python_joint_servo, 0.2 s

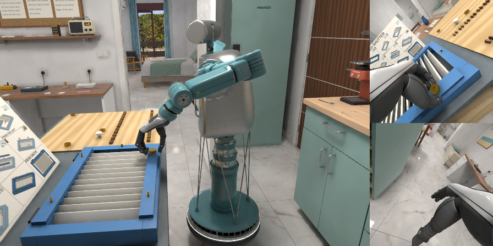R joints 27 111 -79 143 -10 -33 102, 261 -395 795, -8 0 -100, 100 0 -8, 96, tips 15 -12 123, 21 106 124, 4 106 125. L joints 75 131 -84 108 114 -38 -21, 261 624 948, -1 0 -100, -98 -18 1, 33, tips 15 -23 124, 21 -71 125, 4 -71 125. Torso joints 247. Base. Camera 20 1445 1340, 14 -93 -33, -99 -14 -2
right.servo_j([0.478, 1.942, -1.381, 2.491, -0.173, -0.568, 1.785])
right.gripper.move(0.096)
right.move_thumb(0.015, -0.012, 0.123)
right.move_index(0.021, 0.106, 0.124)
right.move_middle(0.004, 0.106, 0.125)
left.servo_j([1.314, 2.290, -1.469, 1.892, 1.997, -0.656, -0.364])
left.gripper.move(0.033)
left.move_thumb(0.015, -0.023, 0.124)
left.move_index(0.021, -0.071, 0.125)
left.move_middle(0.004, -0.071, 0.125)
torso.move(0.247)
base.move(0.000, 0.000, 0.000)

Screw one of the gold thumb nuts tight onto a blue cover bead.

right.servo_j([0.476, 1.938, -1.381, 2.488, -0.172, -0.568, 1.784])
left.servo_j([1.053, 2.347, -1.404, 2.019, 1.732, -0.428, 0.214])
left.move_thumb(0.016, -0.022, 0.124)
left.move_index(0.021, -0.070, 0.125)
torso.move(0.248)
